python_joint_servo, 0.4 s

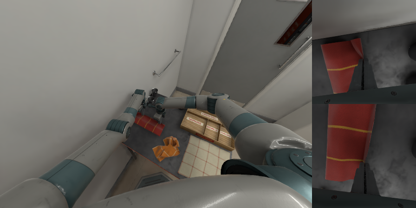R joints 57 27 -93 84 62 -70 13, 575 -144 827, -1 0 -100, 76 -65 -1, 2. L joints 45 -15 -18 36 2 -82 72, 694 -14 827, 1 0 -100, 75 -66 0, 2. Torso joints 915. Base. Head -12 50. Camera 133 -18 1635, 62 -13 -77, -21 -98 0
right.servo_j([1.001, 0.478, -1.619, 1.469, 1.079, -1.228, 0.233])
right.gripper.move(0.002)
left.servo_j([0.790, -0.270, -0.311, 0.620, 0.035, -1.435, 1.254])
left.gripper.move(0.002)
torso.move(0.915)
base.move(0.000, 0.000, 0.000)
head.move(-0.209, 0.877)

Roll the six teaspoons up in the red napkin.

right.servo_j([1.018, 0.475, -1.658, 1.490, 1.019, -1.225, 0.292])
right.gripper.move(0.000)
left.servo_j([0.749, -0.259, -0.308, 0.699, 0.040, -1.414, 1.247])
left.gripper.move(0.005)
torso.move(0.914)
